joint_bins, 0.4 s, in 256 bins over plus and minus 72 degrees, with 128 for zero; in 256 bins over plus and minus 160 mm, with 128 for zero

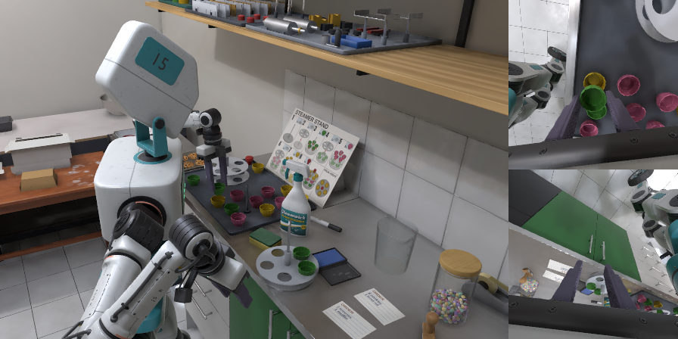R joints 134 114 -88 131 120 -105 -17, 263 -368 212, 34 37 -87, -73 68 0, 44. L joints 108 105 -91 141 102 -97 -13, 259 362 100, 8 -10 -99, 77 64 0, 51. Torso joints 385. Base. Camera 197 -1117 878, 12 89 -43, 99 -12 2

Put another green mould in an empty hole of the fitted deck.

128 128 128 128 128 128 128 87 125 89 132 127 131 136 164 90 128 128 128 128
